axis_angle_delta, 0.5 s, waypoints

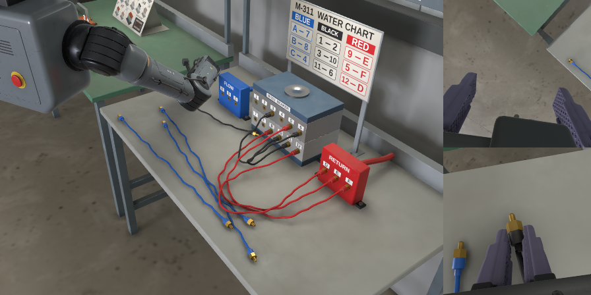R 639 -75 839, 33 63 -71, 89 -47 0, 18. L 535 396 1315, 0 0 -100, 0 -100 0, 94. Base. Camera -764 -975 1771, 72 36 -59, 44 -90 -1

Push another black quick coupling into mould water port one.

right position: -10.3 8.3 4.6; rotation: 0.82 -0.10 0.56 0.4; gripper: 0.0
left position: 0.0 0.0 0.0
base: 0.0 0.0 0.0
